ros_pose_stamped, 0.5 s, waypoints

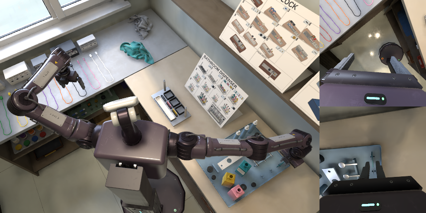R 186 -795 851, 0 1 -100, -79 -61 -1, 18. L 399 441 1153, 0 0 -100, 0 -100 0, 110. Base. Camera -301 -217 2190, 50 12 -86, 13 -99 -6
right_pose: {position: {x: 0.1862, y: -0.7954, z: 0.8511}, orientation: {x: -0.897, y: 0.443, z: 0.002, w: 0.004}}
right_gripper: {position: 0.0177}
left_pose: {position: {x: 0.3989, y: 0.4414, z: 1.1529}, orientation: {x: 1.000, y: 0.000, z: -0.001, w: 0.000}}
left_gripper: {position: 0.1100}
base: {forward: 0.0000, left: 0.0000, turn_left: 0.000}

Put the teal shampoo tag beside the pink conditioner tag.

right_pose: {position: {x: 0.1864, y: -0.7946, z: 0.8179}, orientation: {x: -0.895, y: 0.446, z: -0.001, w: 0.000}}
left_pose: {position: {x: 0.3983, y: 0.4414, z: 1.1530}, orientation: {x: 1.000, y: 0.000, z: -0.001, w: 0.000}}
